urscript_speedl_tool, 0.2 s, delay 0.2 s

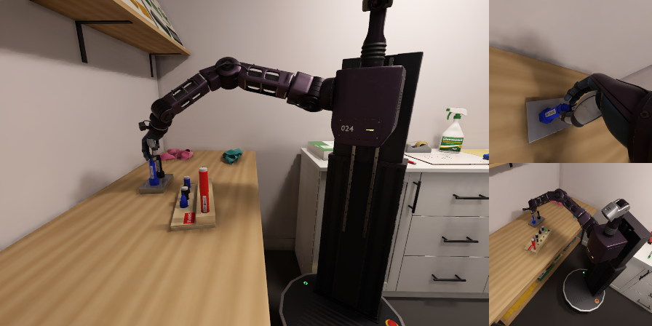R -353 218 845, 1 100 -1, -77 2 64, 21, tips 12 23 104, 20 56 106, 5 56 105, -8 35 54, -18 34 48. Base. Camera 1146, 0 27 96, 100 0 0

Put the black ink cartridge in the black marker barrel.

speedl(in_tool([-0.002, -0.030, -0.059, -0.03, 0.01, -0.13]), a=5)
rq_move(189)
set_thumb([0.000, 0.000, 0.000])
set_index([0.000, 0.000, 0.000])
set_middle([0.000, 0.000, 0.000])
set_ring([0.000, 0.000, 0.000])
set_little([-0.001, -0.005, 0.004])
set_base([0.000, 0.000, 0.00])
